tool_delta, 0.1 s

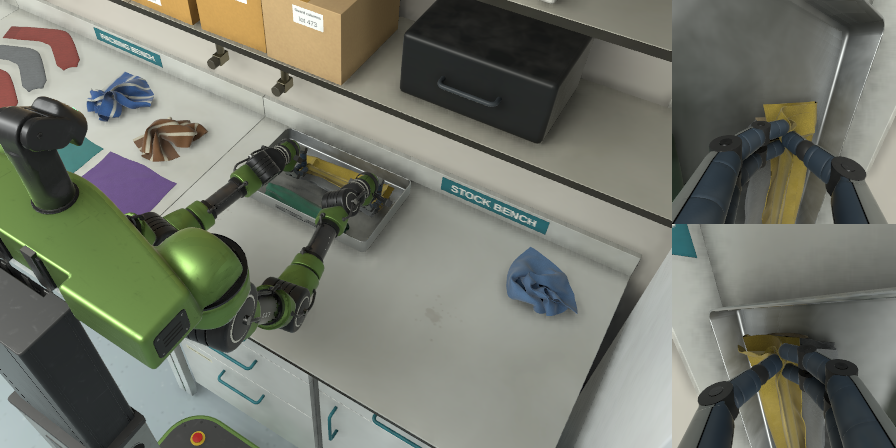R 97 1388 1242, 29 84 46, -48 55 -68, 0, tips 0 -10 146, 12 4 146, -12 4 147. L -115 1388 1370, 30 83 46, 40 -55 73, 0, tips 0 6 145, 12 -4 146, -12 -6 147. Base. Camera 1437, -1 77 64, 100 1 0

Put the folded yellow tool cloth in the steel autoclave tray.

R500504503500500500501t500523488i500485492m500481490 L501495503501500500500t500480489i500515492m500518491 B500500500
